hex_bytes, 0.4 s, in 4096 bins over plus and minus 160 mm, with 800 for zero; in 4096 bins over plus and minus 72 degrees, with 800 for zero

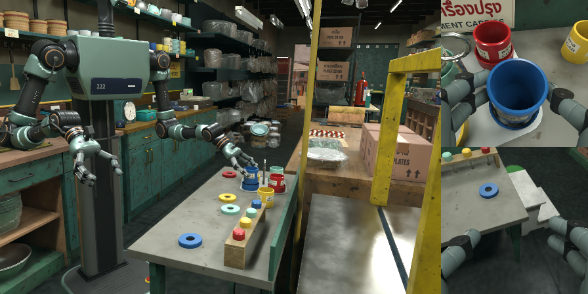R -326 296 875, 67 58 -47, -58 0 -81, 74, tips 0 -46 146, 12 45 146, -12 45 147. L 134 387 1241, 69 60 -41, -51 0 -86, 53, tips 0 38 145, 12 -32 146, -12 -32 147. Base. Camera 461, 1 23 97, 100 -3 0

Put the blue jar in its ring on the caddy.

80080080080080080068C80080080080080080080080080073D802897805805806B1D8007E97FF800800800800800800800800800
